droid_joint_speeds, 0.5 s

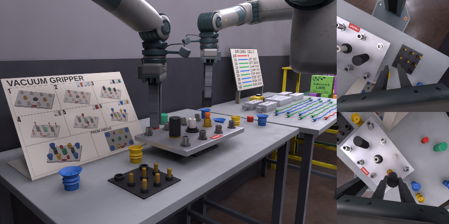R joints 94 27 -104 121 -93 78 -127, 481 -73 186, 0 0 -100, 66 -75 0, 37. L joints 103 51 -124 134 79 -67 -62, 430 253 145, 0 0 -100, -58 82 0, 30. Torso joints 820. Base. Camera -118 797 340, 66 -72 -21, -74 -68 0

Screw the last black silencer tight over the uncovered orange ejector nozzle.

[-0.05, -0.03, -0.03, 0.02, -0.08, -0.02, 0.03, 0.78, -0.31, 0.51, 0.06, -0.06, -0.28, -0.02, 0.29, 0.77, 0.002, 0.000, 0.000, 0.000]
